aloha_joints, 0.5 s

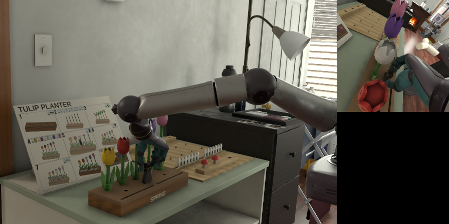R joints -52 70 -31 39 -3 96 138, 584 321 105, 18 -4 -98, -17 -99 1, 34, tips 15 22 124, 24 74 126, 6 68 125, -10 40 60, -22 40 54. Torso joints 614. Base. Camera -197 1248 495, 60 -78 -17, -79 -61 5
[-0.909, 1.221, -0.548, 0.677, -0.061, 1.679, 2.408, 0.36, 0.015, 0.022, 0.124, 0.024, 0.074, 0.126, 0.006, 0.068, 0.125, -0.010, 0.040, 0.060, -0.022, 0.040, 0.054, 0.614, 0.000, 0.000, 0.000]

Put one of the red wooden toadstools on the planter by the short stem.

[-0.938, 1.072, -0.576, 0.912, -0.112, 1.534, 2.324, 0.38, 0.015, 0.021, 0.124, 0.023, 0.073, 0.125, 0.006, 0.072, 0.125, -0.010, 0.041, 0.065, -0.021, 0.039, 0.059, 0.614, 0.000, 0.000, 0.000]
